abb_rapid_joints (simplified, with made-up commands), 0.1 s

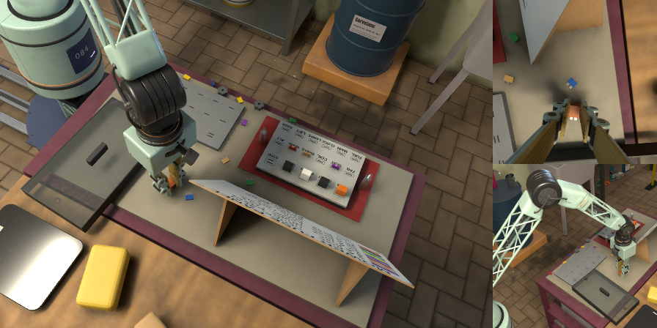R joints 28 37 100 0 43 168, 721 -364 896, 0 0 -100, -28 -96 0, 22. Torso joints 26. Base. Camera 1022 -716 1800, -16 47 -87, 89 44 8
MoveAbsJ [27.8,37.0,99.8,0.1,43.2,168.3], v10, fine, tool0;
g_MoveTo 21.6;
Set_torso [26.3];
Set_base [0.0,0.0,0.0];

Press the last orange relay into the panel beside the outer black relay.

MoveAbsJ [27.8,37.0,99.8,0.1,43.1,168.3], v10, fine, tool0;
g_MoveTo 17.1;
Set_base [0.1,0.0,0.0];
